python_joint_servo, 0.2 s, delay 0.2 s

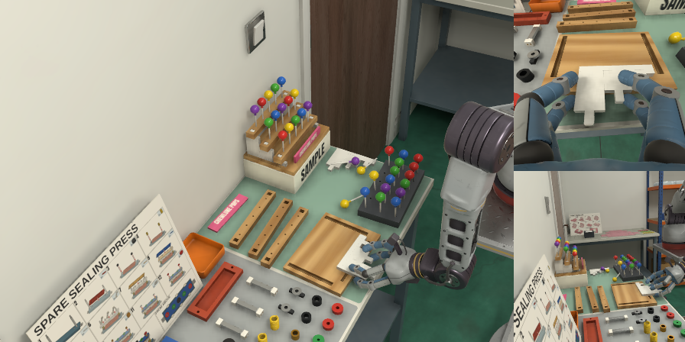R joints -79 54 133 -101 61 -82, 543 344 35, 87 -5 -50, -6 -100 0, 51, tips 18 -35 147, 18 32 146, -18 40 147, -18 -41 147. Torso joints 463. Base. Camera 158 1352 1350, 41 -61 -68, -86 -51 -7
arm.servo_j([-1.380, 0.945, 2.315, -1.770, 1.072, -1.434])
arm.gripper.move(0.051)
arm.move_thumb(0.018, -0.035, 0.147)
arm.move_index(0.018, 0.032, 0.146)
arm.move_middle(-0.018, 0.040, 0.147)
arm.move_ring(-0.018, -0.041, 0.147)
torso.move(0.463)
base.move(0.000, 0.000, 0.000)

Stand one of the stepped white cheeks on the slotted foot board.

arm.servo_j([-1.379, 0.912, 2.328, -1.760, 1.068, -1.456])
arm.gripper.move(0.055)
arm.move_thumb(0.018, -0.036, 0.147)
arm.move_index(0.018, 0.036, 0.146)
arm.move_middle(-0.018, 0.030, 0.146)
arm.move_ring(-0.018, -0.029, 0.146)
